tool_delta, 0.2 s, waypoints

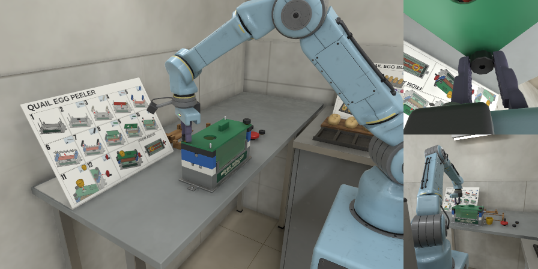R -50 323 794, 0 100 0, 35 0 -93, 25. Base. Camera 474, 0 38 93, 100 0 0

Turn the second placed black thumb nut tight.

R505503500500500558475 B500500500
